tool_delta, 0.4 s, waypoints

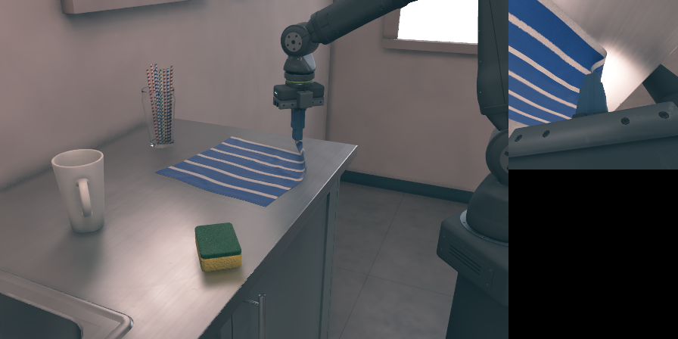R 103 382 1118, 0 100 0, 95 0 32, 0. Camera 446, 0 39 92, 100 0 0

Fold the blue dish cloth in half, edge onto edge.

R494445475500500465500
